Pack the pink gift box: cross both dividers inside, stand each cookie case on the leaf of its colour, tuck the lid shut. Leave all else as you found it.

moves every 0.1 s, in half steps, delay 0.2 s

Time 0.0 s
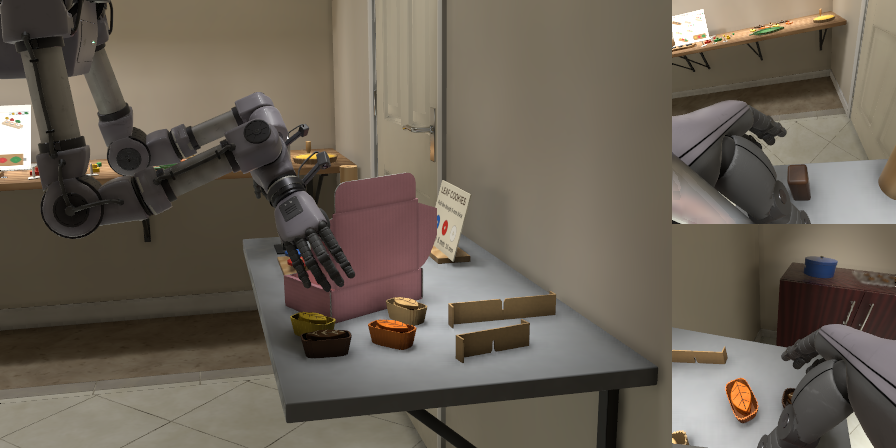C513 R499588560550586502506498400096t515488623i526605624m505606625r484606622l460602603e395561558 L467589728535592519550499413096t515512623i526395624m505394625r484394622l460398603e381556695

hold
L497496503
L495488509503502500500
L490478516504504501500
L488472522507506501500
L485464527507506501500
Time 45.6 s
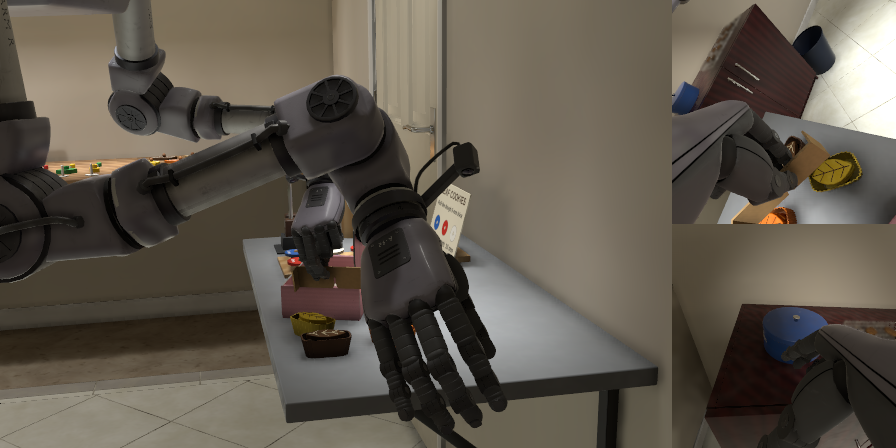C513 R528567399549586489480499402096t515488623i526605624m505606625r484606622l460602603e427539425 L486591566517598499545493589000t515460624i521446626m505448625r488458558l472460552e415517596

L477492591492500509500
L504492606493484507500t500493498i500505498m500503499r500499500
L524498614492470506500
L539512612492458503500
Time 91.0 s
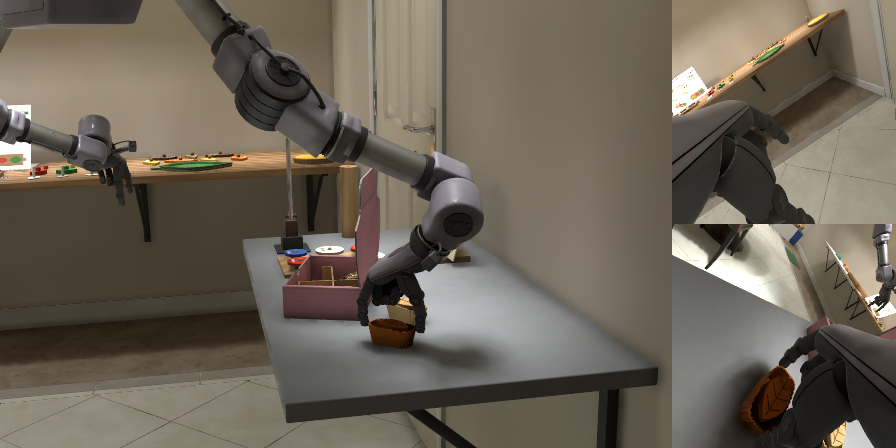C513 R520609554505598517411497545051t515502625i525593626m505544569r489541561l473538555e475517542 L358592757509598516512515402055t515501625i525406626m505456574r489460566l473462559e302521670

R500448500
R500458500
R499476501
hold
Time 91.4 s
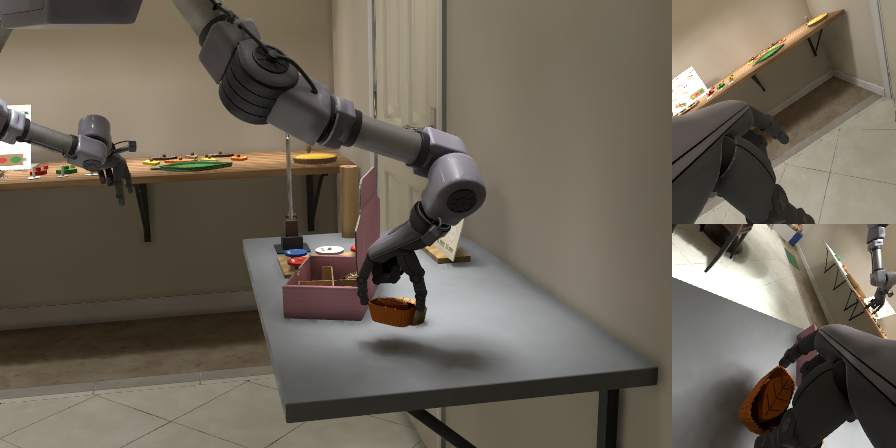C513 R520599554505598517411497545051t515502625i525593625m505543569r489541561l473538555e472512531 L358592757509598516512515402055t515501625i525406626m505456574r489460566l473462559e302521670

hold
hold
R473498496499500499500
R443494496497500497500
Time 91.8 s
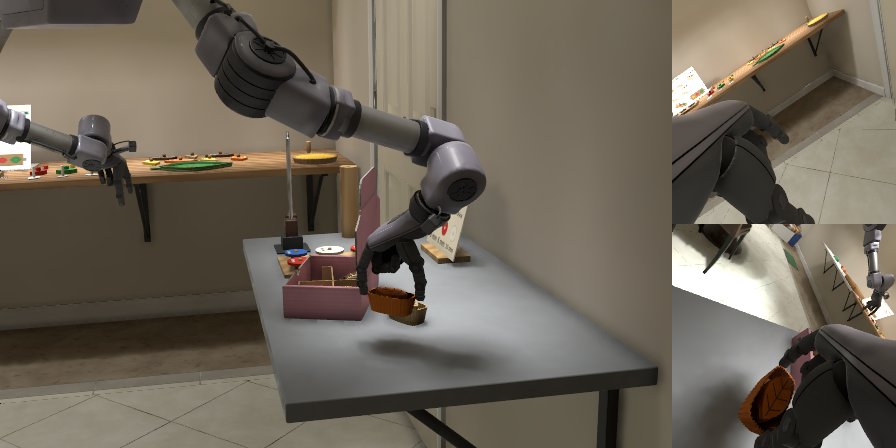C513 R520597554505598517411497545051t515502625i525593625m505543569r489541561l473538555e472511529 L358592757509598516512515402055t515501625i525406626m505456574r489460566l473462559e302521670

R408490498491500495500
R391486512488502489500
R382480534487510488500
R390476555487520488500
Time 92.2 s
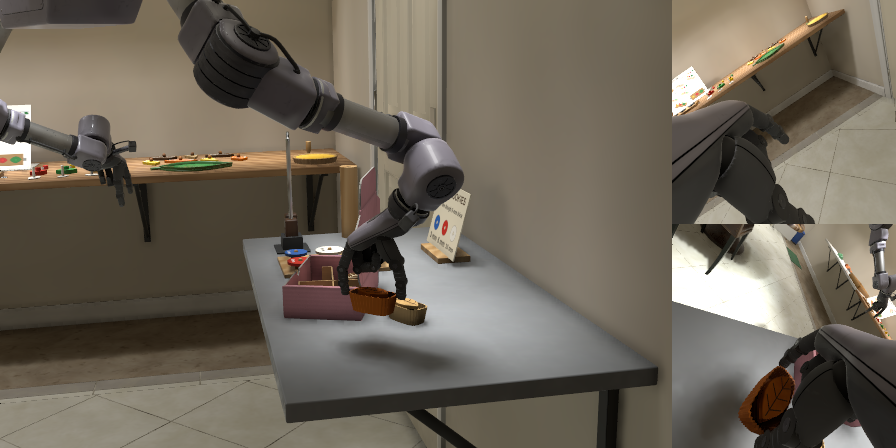C513 R507595553508599512411502545051t515502625i525593625m505543569r489541561l473538555e462501512 L358592757509598516512515402055t515501625i525406626m505456574r489460566l473462559e302521670

R404472580494532489500
R423472598503538491500
R447476610511540497500
R470480618516542501500
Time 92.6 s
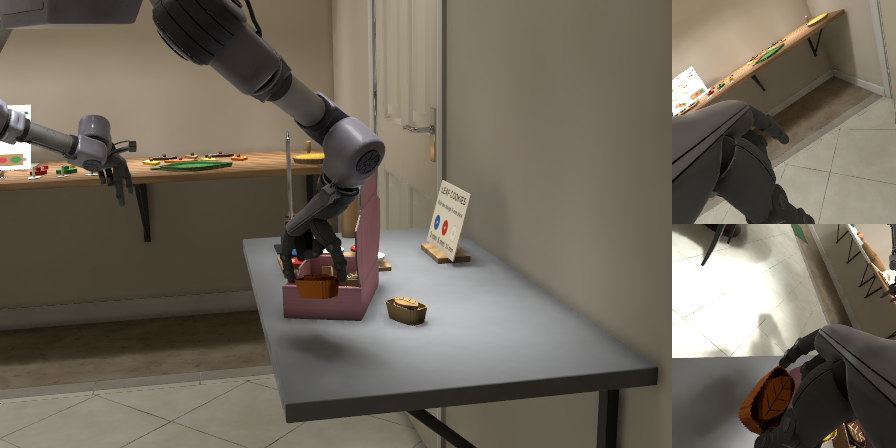C513 R486590566518598503420513558051t515502625i525593625m505543569r489541561l473538555e454493503 L358592757509598516512515402055t515501625i525406626m505456574r489460566l473462559e302521670

R490486620518540504500
R503490622519540507500
R516498620516538510500
R525506618510538510500
